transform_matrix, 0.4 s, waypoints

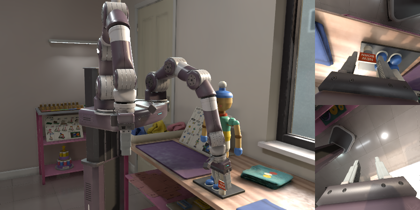R 305 -394 326, 0 0 -100, 68 -73 0, 45. L 469 106 61, 11 20 -97, -89 46 0, 58. Base. Camera 856 -1091 606, -52 84 -15, 85 53 1
right matrix: 0.733 0.680 0.004 0.305 0.680 -0.733 0.003 -0.394 0.005 0.001 -1.000 0.326; gripper: 0.045
left matrix: -0.445 -0.889 0.109 0.469 -0.866 0.458 0.202 0.106 -0.230 -0.004 -0.973 0.061; gripper: 0.058
base: 0.000 0.000 0.000

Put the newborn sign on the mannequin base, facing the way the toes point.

left matrix: -0.484 -0.868 0.110 0.463 -0.846 0.496 0.196 0.098 -0.224 0.002 -0.975 0.103
